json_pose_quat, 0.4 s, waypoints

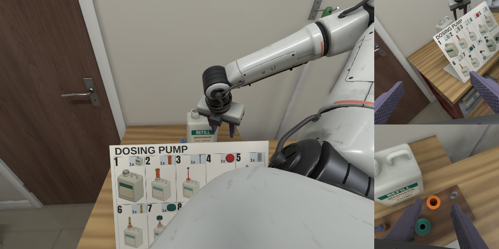R 263 -557 187, 1 -49 -87, -100 -4 1, 56. L 426 120 348, 12 -87 -48, -98 -3 -21, 128. Head -58 35. Camera 117 -74 560, 43 -69 -58, -85 -53 0
{"right": {"position": [0.263, -0.557, 0.187], "rotation": [0.178, 0.698, -0.670, 0.180], "gripper": 0.056}, "left": {"position": [0.426, 0.120, 0.348], "rotation": [0.287, 0.578, -0.636, 0.424], "gripper": 0.128}, "head": [-1.012, 0.615]}

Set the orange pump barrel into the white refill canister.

{"right": {"position": [0.266, -0.570, 0.118], "rotation": [0.168, 0.724, -0.643, 0.187]}, "left": {"position": [0.426, 0.120, 0.347], "rotation": [0.287, 0.578, -0.635, 0.424]}}
